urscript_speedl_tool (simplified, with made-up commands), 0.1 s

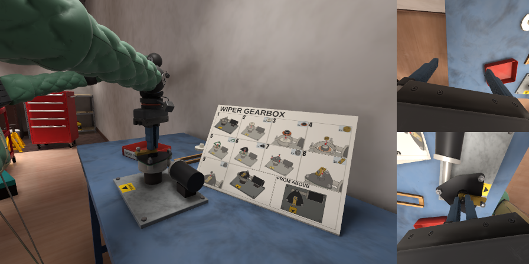R -143 185 606, 0 100 0, -49 0 -87, 12. L -259 60 1185, 0 100 0, 44 0 -90, 110. Camera 1183, 1 22 98, 100 -3 0

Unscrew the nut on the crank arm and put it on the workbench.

right: speedl(in_tool([-0.001, 0.001, 0.000, 0.03, 0.05, -1.89]), a=5)
right: rq_move(255)
left: speedl(in_tool([0.000, 0.000, 0.000, 0.00, 0.00, 0.00]), a=5)
left: rq_move(0)
